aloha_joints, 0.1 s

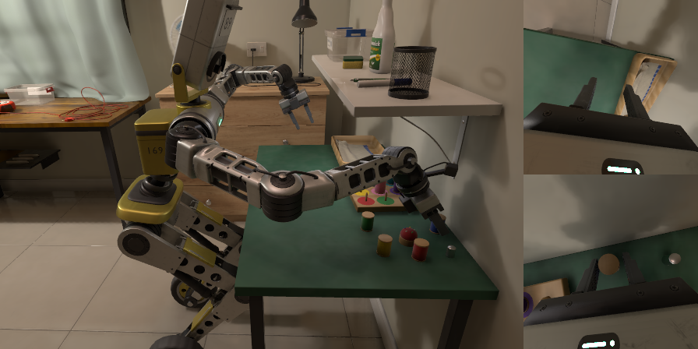R joints 79 42 -72 69 62 -65 31, 668 -307 741, 57 -2 -82, -5 -100 -1, 42. L joints 134 75 -118 127 -91 79 -43, 408 294 830, 42 -3 -91, 90 -6 42, 49. Torso joints 172. Base. Camera 246 -1012 1212, -1 91 -42, 100 0 -3
[2.346, 1.317, -2.059, 2.218, -1.582, 1.374, -0.751, 0.45, 1.372, 0.730, -1.261, 1.204, 1.074, -1.143, 0.539, 0.38, 0.172, 0.000, 0.000, 0.000]

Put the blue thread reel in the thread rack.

[2.346, 1.317, -2.059, 2.218, -1.582, 1.374, -0.751, 0.45, 1.371, 0.727, -1.261, 1.198, 1.074, -1.139, 0.535, 0.38, 0.172, 0.000, 0.000, 0.000]
